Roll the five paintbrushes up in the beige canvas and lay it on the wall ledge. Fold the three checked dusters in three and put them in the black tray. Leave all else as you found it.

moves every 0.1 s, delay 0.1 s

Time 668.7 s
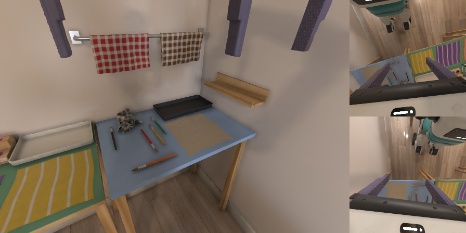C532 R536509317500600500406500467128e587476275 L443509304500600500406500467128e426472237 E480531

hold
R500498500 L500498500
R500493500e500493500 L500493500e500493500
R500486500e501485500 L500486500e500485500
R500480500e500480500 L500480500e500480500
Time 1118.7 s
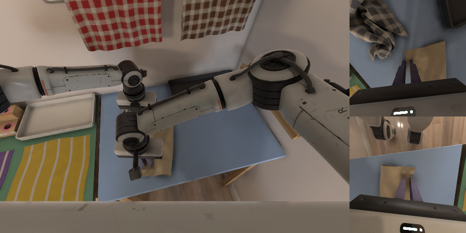C556 R470643292500600502400500503012e539548300 L462643335500600498600500495013e404550294 E500556

hold
hold
hold
hold
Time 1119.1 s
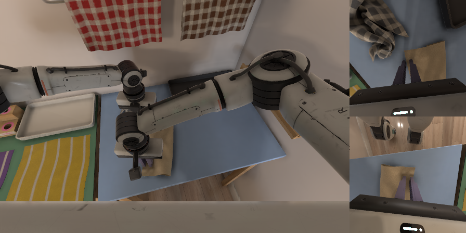C556 R470643292500600502400500503012e539548300 L462643335500600498600500495013e404550294 E500556

hold
R500500500 L498502500
R500498500500500499504 L498500500500500501503
R500494499 L499496500
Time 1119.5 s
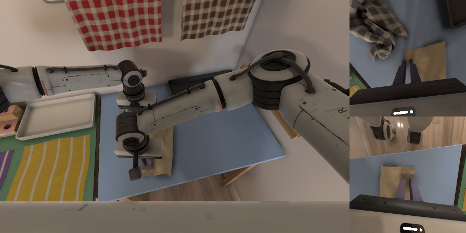C556 R470643292500600502400500503013e539548300 L462643335500600498600500495013e404550294 E500556

R500490499500500500507 L500492501500500500507
R501488498 L503489502
R503488497500500500511 L505490503500500500513
R506490496 L510492504
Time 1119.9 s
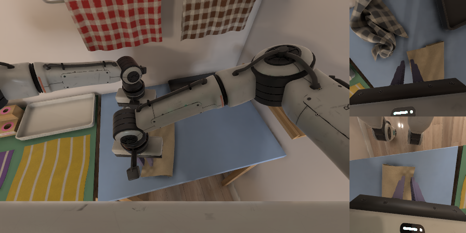C556 R475639292500600502400500505029e544546300 L468640337500600499600500493030e409549297 E500556

R509492495500500500510 L514493505501499500514
R510494495 L518495506502499500500
R511495495499500500511 L519496507502500500513
R512495494 L520496507502500500500
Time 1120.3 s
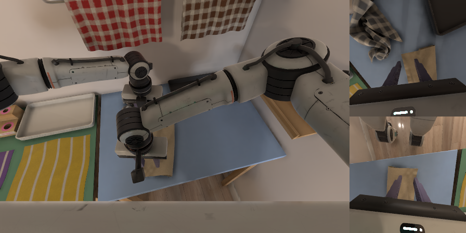C556 R479635290500600502400500505050e548544301 L474637339500600500600500494057e413549299 E500556

R512496494499500500510 L520497507502499500513
R511497494 L519498507
R512498494e507495501 L518499506
R512500494 L516500505
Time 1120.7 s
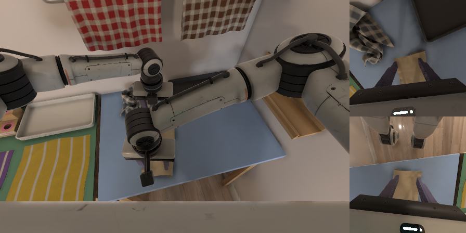C556 R484634287500600501400500505062e553543302 L483636342500600502600500495074e421549301 E500556

R512502495 L515502505500500500500
R511504496 L513504504499500500500
R509506497 L510505503498500500500
R506507499 L506505502
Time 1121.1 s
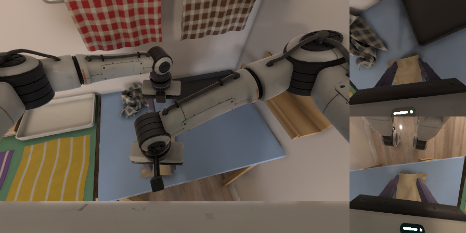C556 R489635285500600501400500505062e557542302 L489637344500600501600501495074e429550302 E500556

R504508499 L504506501
R502509499 L502507501
R500508500 L501506500
R499507500 L500505500e502498501
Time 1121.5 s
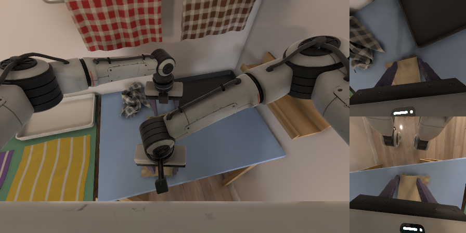C556 R490638285500600500400500505062e558544302 L491640344500600500600500495074e432552302 E500556

R500506500 L499505500e502499501
R500505500 L499503501
R500503500 L500502500
hold
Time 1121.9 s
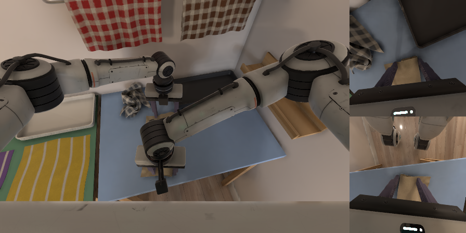C556 R490641285500600500400500505062e558546302 L490641344500600500600500495074e433552302 E500556

hold
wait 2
R500502500 L500502501
R500504500 L500504501
R500505499 L500504500
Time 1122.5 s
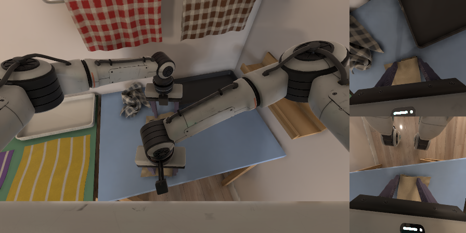C556 R490641285500600500400500505062e558546302 L490642345500600500600500495074e433552302 E500556

R500505499 L500503500
R500503500 L500502500
hold
R500500500500501500496 L500501500500500500495
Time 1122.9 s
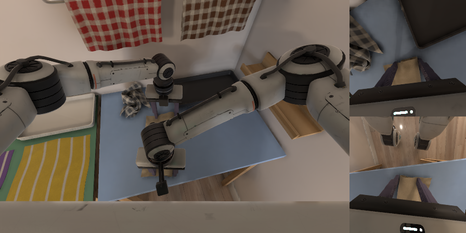C556 R490643285500600500400500505062e557547302 L491643345500600500600500495074e433553302 E500556

hold
L500500500
hold
hold
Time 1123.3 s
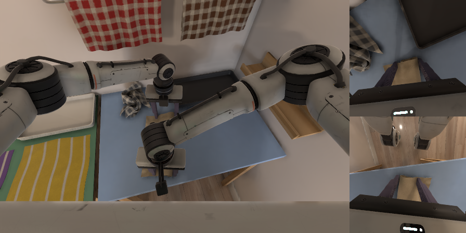C556 R490643285500600501400500506059e557547302 L491643345500600500600500495074e433553302 E500556

hold
R500500500500499500497 L500500500500500500495
R500500500500499500497
R500500500500500500497
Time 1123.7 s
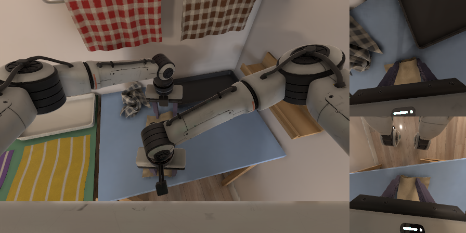C556 R490643285500600500400500505055e557547302 L491643345500600500600500495064e433553302 E500556

hold
hold
R500500500500500500496
R500500500500500500509
hold
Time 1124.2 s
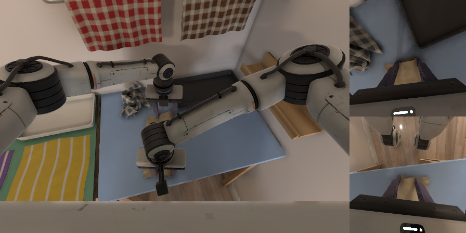C556 R490643285500600501400500505051e557547302 L491643345500600500600500495064e433553302 E500556

R500500500500500500490 L500500500500500500495
R500500500500500500497
hold
hold
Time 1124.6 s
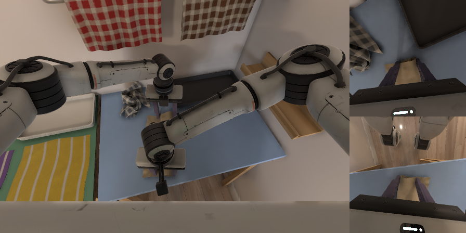C556 R490643285500600501400500505046e557547302 L491643345500600500600500495059e433553302 E500556

R500500500500500500504
hold
R500500500500500500496 L500500500500500500495
hold
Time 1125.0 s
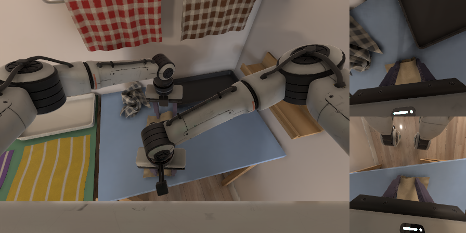C556 R490643285500600501400500505051e557547302 L491643345500600500600500495054e433553302 E500556

hold
hold
hold
hold
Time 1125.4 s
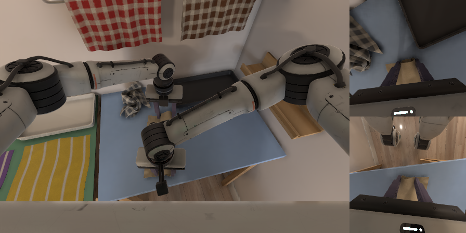C556 R490643285500600501400500505047e557547302 L491643345500600500600500495054e433553302 E500556

R500500500500500500496 L500500500500500500496
hold
L500500500500500500496
hold
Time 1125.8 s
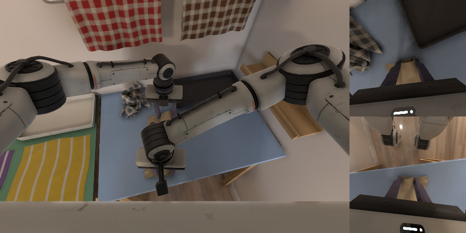C556 R490643285500600501400500505043e557547302 L491643345500600500600500495050e433553302 E500556

hold
hold
hold
hold
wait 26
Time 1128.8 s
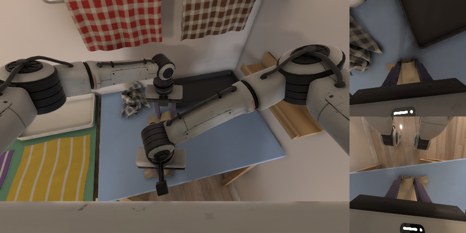C556 R490643285500600501400500505043e557547302 L491643345500600500600500495050e433553302 E500556

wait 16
R500500500500500500496 L500500500500500500495
hold
L500500500500500500495
hold
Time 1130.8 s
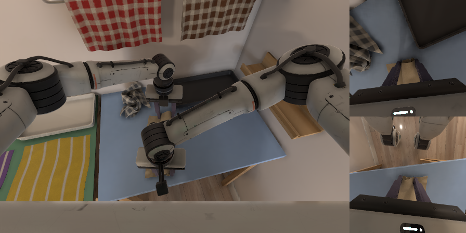C556 R490643285500600501400500505039e557547302 L491643345500600500600500495050e433553302 E500556

hold
hold
hold
hold
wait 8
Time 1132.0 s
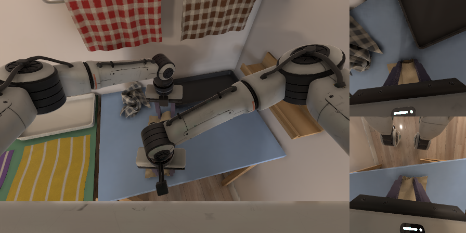C556 R490643285500600501400500505039e557547302 L491643345500600500600500495045e433553302 E500556

hold
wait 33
R500500500500500500497 L500500500500500500495
hold
hold
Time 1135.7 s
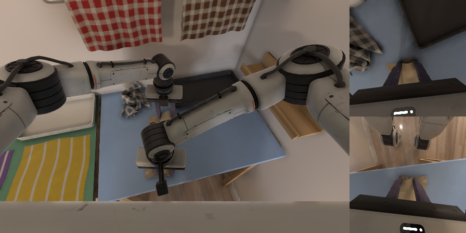C556 R490643285500600501400500505039e557547302 L491643345500600500600500495045e433553302 E500556

hold
hold
hold
hold
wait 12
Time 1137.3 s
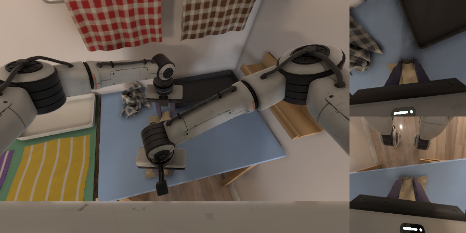C556 R490643285500600501400500505036e557547302 L491643345500600500600500495040e433553302 E500556

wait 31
R500500500500500500496 L500500500500500500495
hold
hold
hold
